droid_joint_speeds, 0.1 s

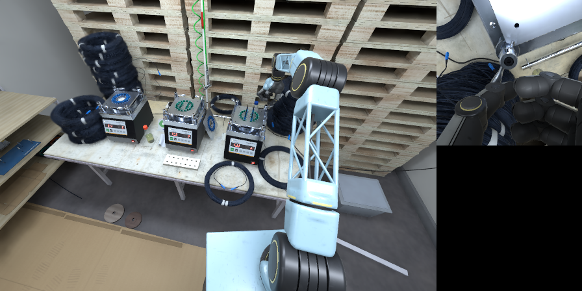R joints 15 57 10 56 -11 60 -54, 963 -169 300, 13 -3 -99, 66 75 6, 0, tips 0 1 176, 30 14 132, 0 14 132, -30 14 132. Torso joints 586. Base. Head -2 50. Camera 17 200 989, 65 -2 -76, -4 -100 0

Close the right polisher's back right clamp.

[0.05, -0.21, 0.08, 0.18, -0.01, 0.04, -0.23, 1.00, 0.000, 0.000, 0.000, 0.000, 0.000, 0.000, 0.000, 0.000, 0.000, 0.000, 0.000, 0.000, 0.000, 0.000, 0.000, 0.00, 0.00, 0.00]
